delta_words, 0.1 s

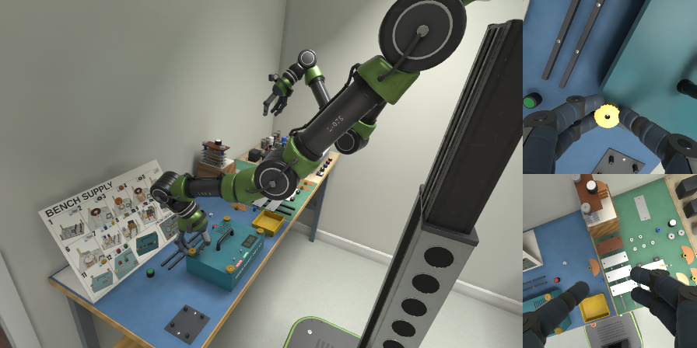R 67 314 1171, -32 93 20, 65 6 76, 42, tips 0 -30 145, 12 29 147, -12 29 146. L -161 660 708, -1 100 1, 100 1 -5, 16, tips 0 16 145, 12 -15 147, -12 -18 147. Base. Camera 1556, 4 46 89, 100 -9 0

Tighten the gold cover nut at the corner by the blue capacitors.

R right 0 close 1t500500500i500500500m500500500 L right 1 up 1 near 2 cw 37 close 15t500490496i500509497m500510497 B500500500
